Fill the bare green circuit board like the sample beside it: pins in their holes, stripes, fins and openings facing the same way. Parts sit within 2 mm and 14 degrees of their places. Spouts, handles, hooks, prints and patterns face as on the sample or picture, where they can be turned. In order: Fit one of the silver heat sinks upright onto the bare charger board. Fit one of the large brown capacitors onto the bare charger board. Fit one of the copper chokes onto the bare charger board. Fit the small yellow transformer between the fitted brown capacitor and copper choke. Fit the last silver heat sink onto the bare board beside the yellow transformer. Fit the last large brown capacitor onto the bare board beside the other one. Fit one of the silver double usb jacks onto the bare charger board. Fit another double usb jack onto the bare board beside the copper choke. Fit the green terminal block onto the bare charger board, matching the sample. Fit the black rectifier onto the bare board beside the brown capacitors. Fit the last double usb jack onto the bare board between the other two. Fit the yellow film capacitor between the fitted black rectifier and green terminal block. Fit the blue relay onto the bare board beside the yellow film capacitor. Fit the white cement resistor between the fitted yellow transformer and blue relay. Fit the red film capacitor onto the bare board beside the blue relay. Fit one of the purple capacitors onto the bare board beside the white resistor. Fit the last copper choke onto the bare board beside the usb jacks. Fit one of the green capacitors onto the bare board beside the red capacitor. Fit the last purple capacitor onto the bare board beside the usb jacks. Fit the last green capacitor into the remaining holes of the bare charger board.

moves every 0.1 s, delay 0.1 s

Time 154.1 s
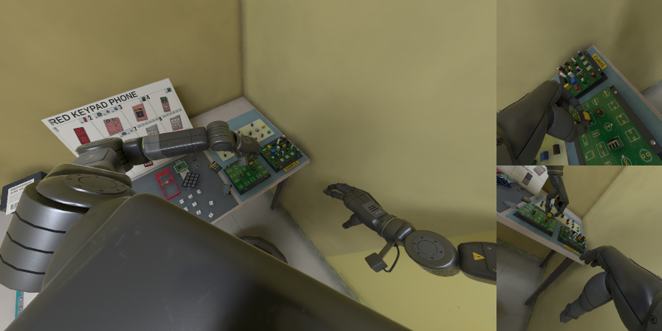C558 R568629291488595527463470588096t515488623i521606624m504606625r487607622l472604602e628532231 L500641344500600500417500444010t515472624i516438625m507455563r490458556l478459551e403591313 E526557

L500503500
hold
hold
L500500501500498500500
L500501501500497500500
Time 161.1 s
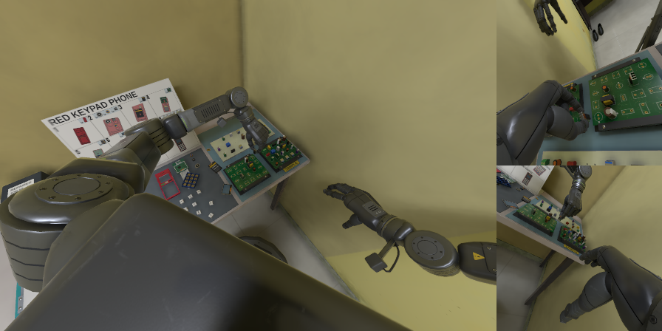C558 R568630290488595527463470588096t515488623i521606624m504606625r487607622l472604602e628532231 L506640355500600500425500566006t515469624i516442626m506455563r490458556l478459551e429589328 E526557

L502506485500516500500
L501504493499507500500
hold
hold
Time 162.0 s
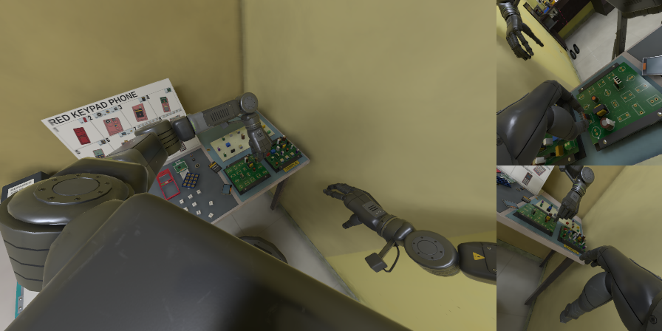C558 R568630290488595527463470588096t515488623i521606624m504606625r487607622l472604602e628532231 L507643348500600499444501583006t515469624i516442626m506455563r490458556l478459551e434591329 E526557

L499501499500498501500
L499503499
L500504499
L500505499
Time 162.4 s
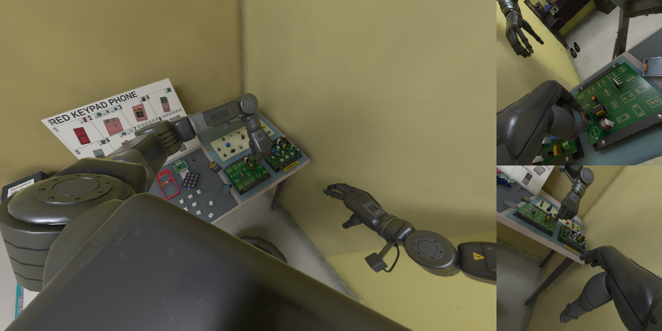C558 R568630290488595527463470588096t515488623i521606624m504606625r487607622l472604602e628532231 L507644348499600499442500582006t515469624i516442626m506455563r490458556l478459551e434591328 E526557

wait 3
L499499500t501491497i501508497r500499500
L499498500t500497499i500503499
L499498499t500501500i500499500r500501500
Lt500501500r500501500
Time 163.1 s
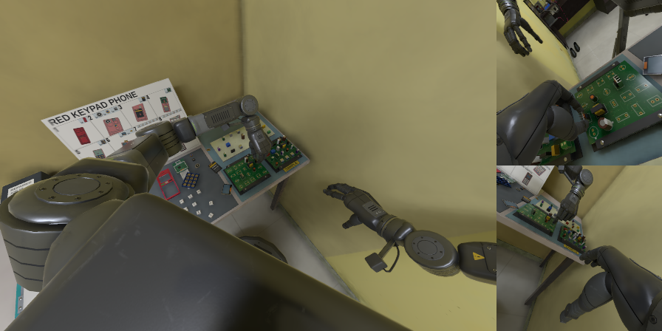C558 R568630290488595527463470588096t515488623i521606624m504606625r487607622l472604602e628532231 L507645348499600499442500582006t515469624i516441626m506455563r490457556l478459551e434591328 E526557

L499498499t500502500i500499500
L499496500t500502500i500498500
L500494500t500505500i499493500m500500502r500500501l500501501
L500491500t500505500i499492500m500499504r500501504l500501503
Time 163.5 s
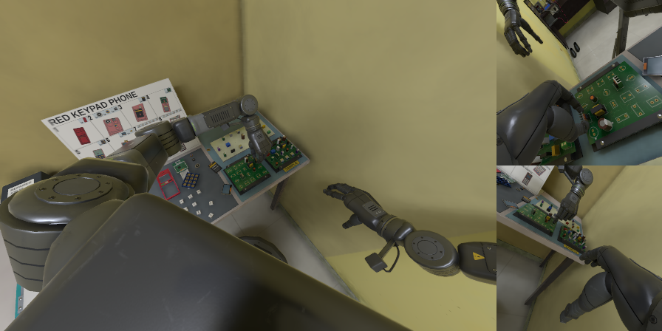C558 R568630290488595527463470588096t515488623i521606624m504606625r487607622l472604602e628532231 L507644348499600499442500582010t515472624i516440626m506455563r490458556l478459551e434591328 E526557

L498487503500498500500t500502500m500501505e496492503
L495485510500495500500m500502507r500501507l501501505
L488490526500490499500
L480497542500484499500m500501504r500500504l500500503
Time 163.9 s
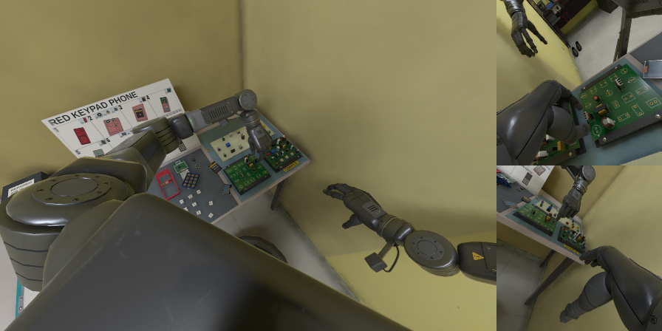C558 R568630291488595527463470588096t515488623i521606624m504606625r487607622l472604602e628532231 L506640350499600499439500580017t515475624i515432626m506456569r490460561l478460554e432589330 E526557

L475500554501478500500m500500502r500500502l500500502
L474501559501476500500m500500502r500500502
L477505553501479499500l501500501
L482510540501484500500l501500501
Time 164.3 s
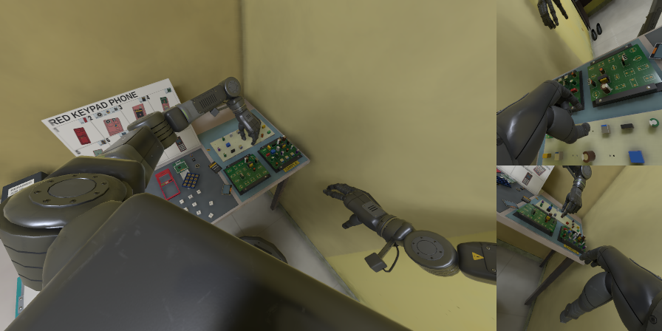C558 R568630290488595527463470588096t515488623i521606624m504606625r487607622l472604602e628532231 L497639373499600499418500558016t515475624i515431626m506457573r490460565l478460558e432585331 E526557

L490509523501491500500
L496505509501496500500
L499501501
hold
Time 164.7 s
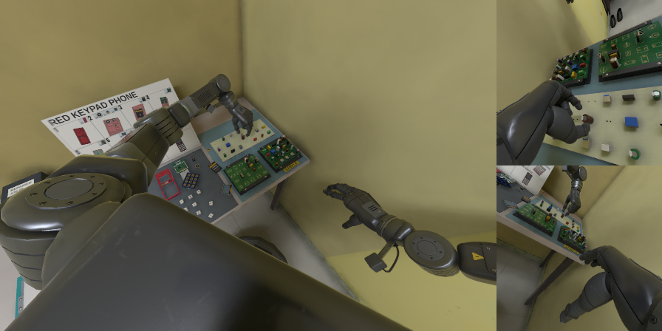C558 R568630290488595527463470588096t515488623i521606624m504606625r487607622l472604602e628532231 L492643384500600499410501544016t515475624i515431626m506457574r490460566l479460559e436584332 E526557

hold
hold
L500504500t500495500i500507500
L500509499
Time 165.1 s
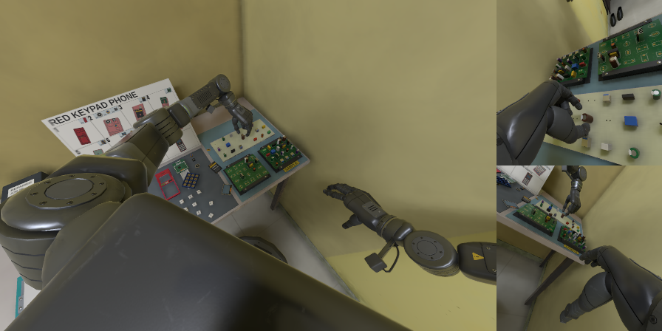C558 R568630290488595527463470588096t515488623i521606624m504606625r487607622l472604602e628532231 L491644385500600500410500544014t515474624i515433626m506457574r490460566l479460559e436585332 E526557

L501508499t500495500i501507500
L500504499t500496500i501507500
L500501499t500496500i501507500
Lt500499500i500503499
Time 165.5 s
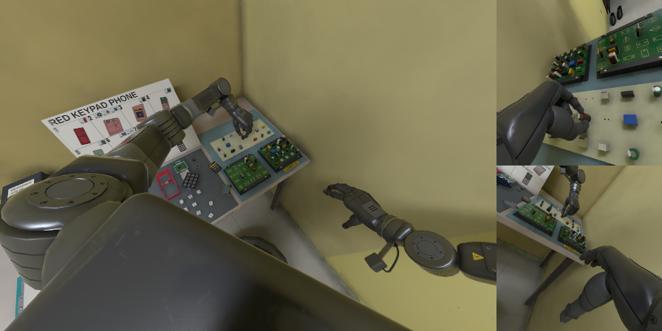C558 R568630290488595527463470588096t515488623i521606624m504606625r487607622l472604602e628532231 L492647385500600500410500544006t515469625i516441627m506457574r490460566l479460559e437586332 E526557

Lt501495498i501506497r500500499
Lt501490497i501510496m500500497r500500497l500500498
Lt501487496i502511496
L500498499m500500497r500500497l501500497
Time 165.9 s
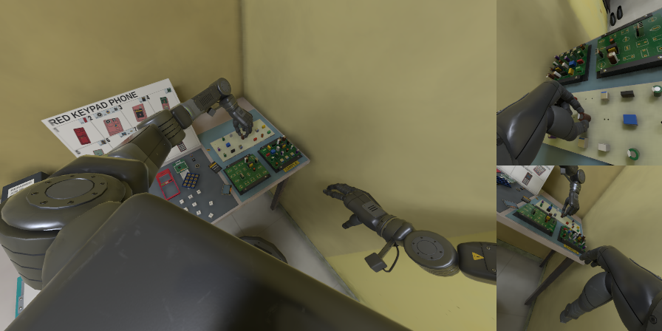C558 R568630290488595527463470588096t515488623i521606624m504606625r487607622l472604602e628532231 L492647385500600500410500544005t515469624i516442625m506457572r490460564l479460558e437586332 E526557

L500494499m500500497r500500497
L499490499m500500497r500500497l501499498
L500484498500498500500m500500497r500500497l500500498
L501481495500494500500
